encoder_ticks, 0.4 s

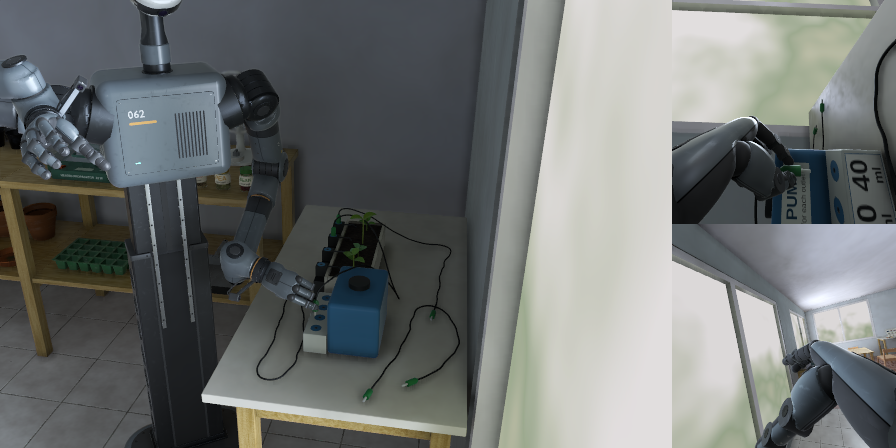R joints -52 100 76 139 -136 46 -56, 504 -206 636, 72 50 -47, 69 -58 44, 96, tips 17 -13 122, 29 106 123, 6 107 125, -18 107 121. L joints -34 22 -40 102 -83 -77 64, 302 273 130, 12 80 -58, -95 -8 -31, 0, tips 17 -34 124, 24 -56 125, 6 -45 63, -14 -43 56. Torso joints 848. Base. Camera 1576 -243 997, -82 37 -43, 41 91 1
1461,3184,2913,3625,501,2571,1412,96,17,-13,122,29,106,123,6,107,125,-18,107,121,1665,2302,1587,3213,1109,1173,2772,0,17,-34,124,24,-56,125,6,-45,63,-14,-43,56,848,0,0,2048

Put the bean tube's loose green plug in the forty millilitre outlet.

1461,3185,2913,3624,500,2571,1413,96,17,-13,122,29,106,124,6,107,125,-18,107,121,1673,2334,1580,3190,1107,1216,2791,0,22,-47,120,23,-45,121,6,-45,63,-14,-43,56,848,0,0,2048
